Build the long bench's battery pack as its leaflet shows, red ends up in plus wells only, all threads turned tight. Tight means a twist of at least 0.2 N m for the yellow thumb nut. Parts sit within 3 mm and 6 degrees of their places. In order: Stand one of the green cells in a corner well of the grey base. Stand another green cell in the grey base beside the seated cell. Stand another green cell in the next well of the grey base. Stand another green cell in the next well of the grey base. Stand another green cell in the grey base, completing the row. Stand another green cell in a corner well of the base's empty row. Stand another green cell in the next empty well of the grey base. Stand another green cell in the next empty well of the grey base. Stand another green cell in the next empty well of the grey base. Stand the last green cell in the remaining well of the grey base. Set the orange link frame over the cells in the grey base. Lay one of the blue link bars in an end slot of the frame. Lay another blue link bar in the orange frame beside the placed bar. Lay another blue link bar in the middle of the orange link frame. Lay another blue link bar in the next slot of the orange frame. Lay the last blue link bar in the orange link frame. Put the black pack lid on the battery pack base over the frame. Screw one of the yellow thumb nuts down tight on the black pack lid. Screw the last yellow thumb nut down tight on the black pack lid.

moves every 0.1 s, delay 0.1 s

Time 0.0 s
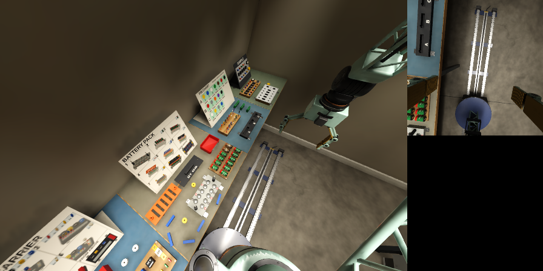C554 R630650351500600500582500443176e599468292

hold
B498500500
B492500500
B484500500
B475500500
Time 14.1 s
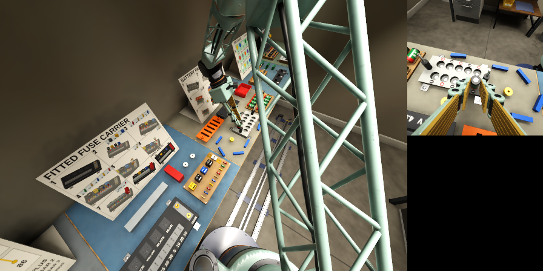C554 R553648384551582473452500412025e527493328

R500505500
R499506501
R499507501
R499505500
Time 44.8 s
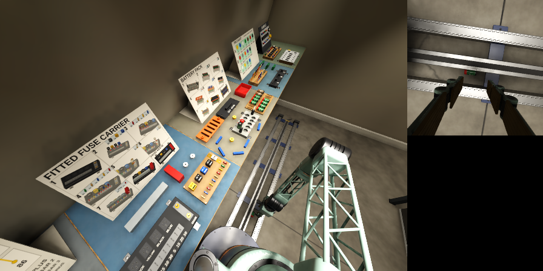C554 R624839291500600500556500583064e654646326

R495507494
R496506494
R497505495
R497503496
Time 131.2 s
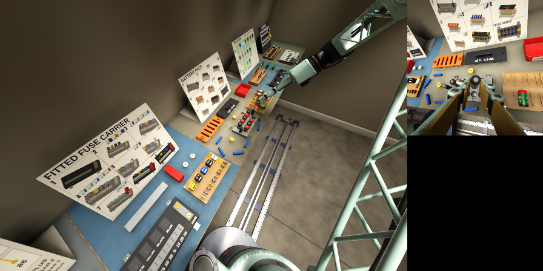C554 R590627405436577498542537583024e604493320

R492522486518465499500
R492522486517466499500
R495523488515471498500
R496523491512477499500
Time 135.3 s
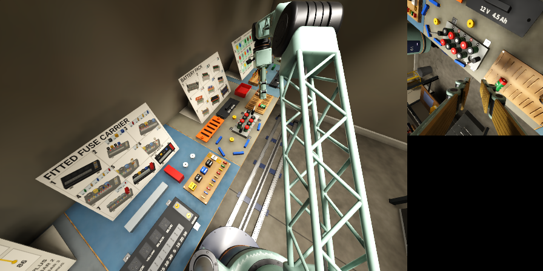C554 R597632427528580447531544584029e562540359

R506527520509506462500
R503531512509504468500
R501531507508502475500
R500526503507501483500
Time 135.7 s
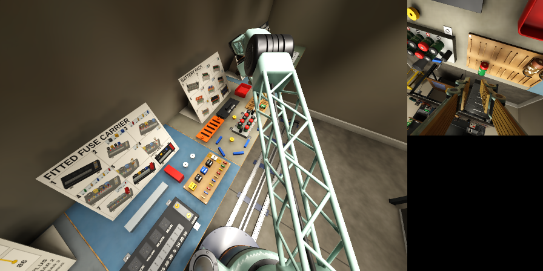C554 R599643435559565451555512583029e550554364

R499520502505500490500
R499510501503500495500
hold
hold
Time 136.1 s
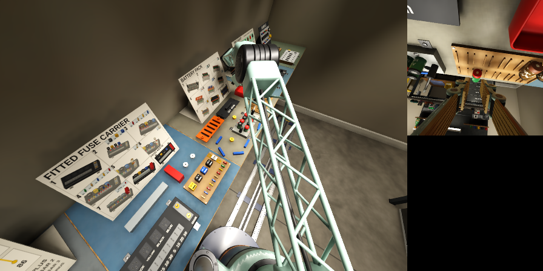C554 R599650435567558454557500582029e547557364

hold
R500501500
R501503500
R502505501500501500500
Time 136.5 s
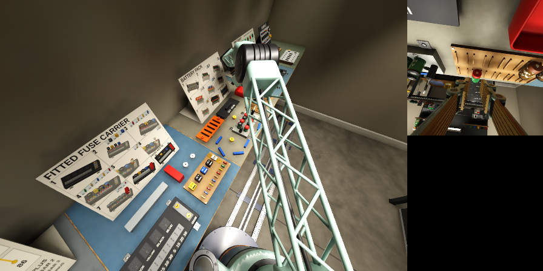C554 R599650436567559454557500582029e547557364

R502506501500502500500
R501506500500502500500
R501505500
R500505500
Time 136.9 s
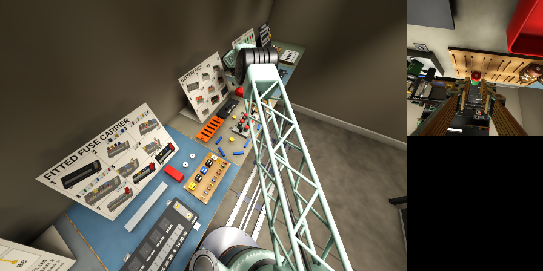C554 R600652436565559453559500581029e548561365

R500506500
R500506500
R500506500
R500506500
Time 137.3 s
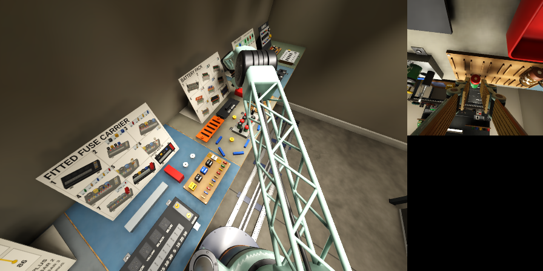C554 R600655436565559453559500581029e548563366

R500505500
R500504500
hold
hold
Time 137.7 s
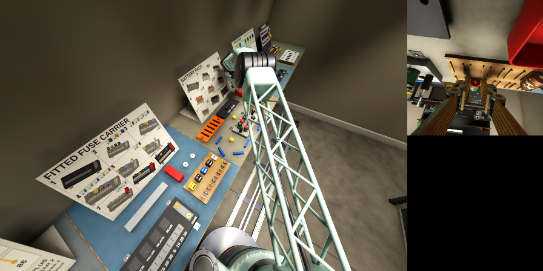C554 R600657436566559453559500581029e548564366

hold
R500500500500500500488
hold
hold
hold
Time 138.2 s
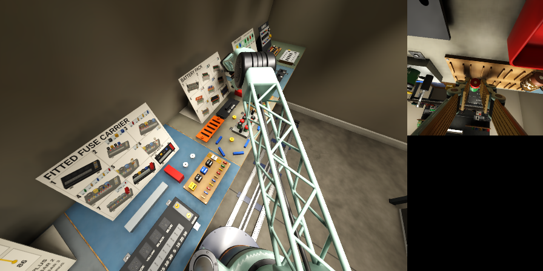C554 R600657436566559453559500581025e548564366

hold
hold
R500497500
R500488499504501497500
R499478498509502493500
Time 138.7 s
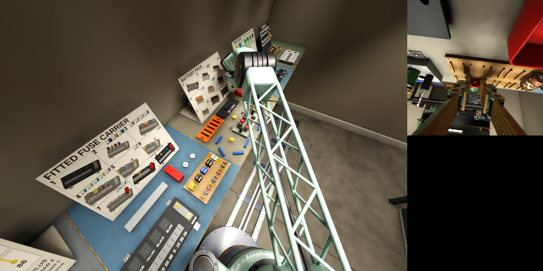C554 R600655435567558453559497580025e547561365

R496475496515502491500
R494476494519502490500
R493475491523502489500
R492474490526503488500
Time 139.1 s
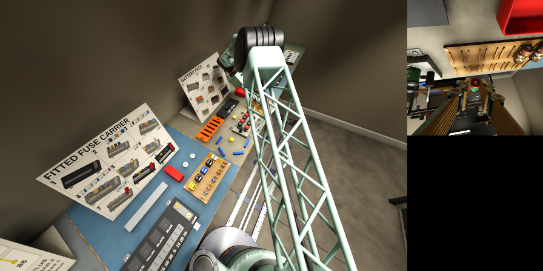C554 R598645433576557468558465573025e542538358

R492475489527503488500
R491477490526503488500
R491479489526504489500
R491483487526503491500
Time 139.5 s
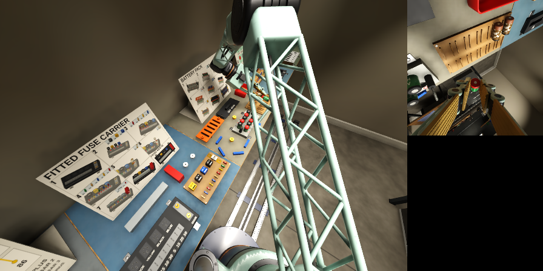C554 R594635428585551488550428549025e534517347

R491489485525502494500
R490495484525500497500
R489497483525500501500
R490497482525499503500
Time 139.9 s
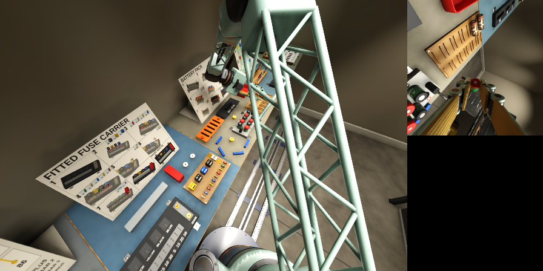C554 R590632421588546509544412516025e529504337

R490497482524499506500
R491498481524499509500
R492497480523500512500
R492497480522500515500
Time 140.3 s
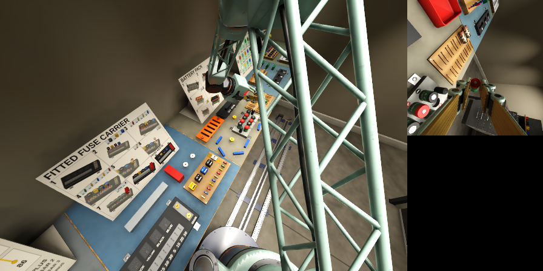C554 R586631413582548530554417485025e529490326

R492497480521501518500
R493499480519502523500
R495504481516505529500
R498510483514508534500
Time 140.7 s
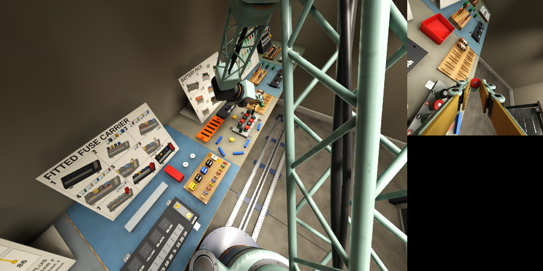C554 R583631404566560545575447461025e536475312

R499513487511509534500
R500513489508508532500
R501514493506506525500
R502517495504504517500
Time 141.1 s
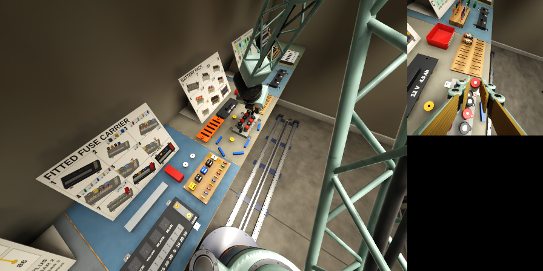C554 R582637399540577549584490446025e550467303

R501519499501503510500
R502519500500502506500
R501513500500501503500
R500505500
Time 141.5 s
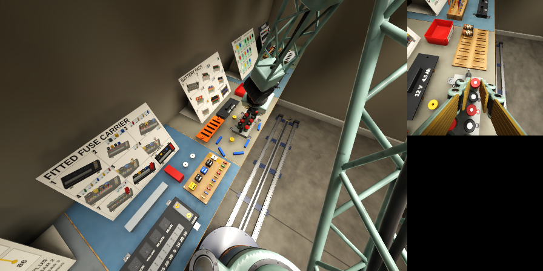C554 R583645398533581549583500444025e554470306

hold
hold
hold
R500502500
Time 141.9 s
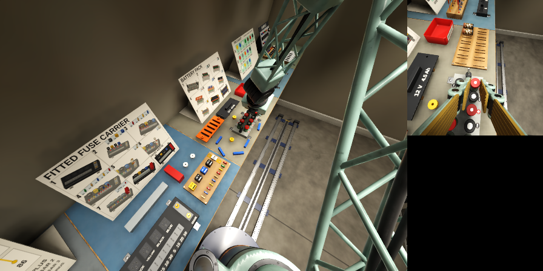C554 R582644399533581549583500444025e554470307

R500504500
R500505500
R500505500
R500505500
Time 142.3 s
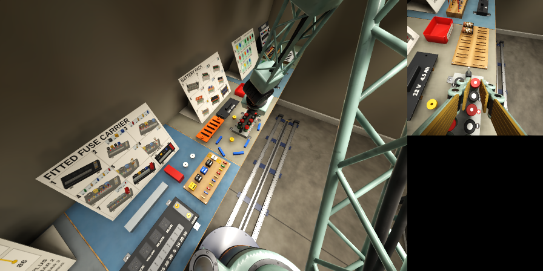C554 R583647399533581549583500444025e554471308

R500506500499500500500
R500506500
R500504500
hold
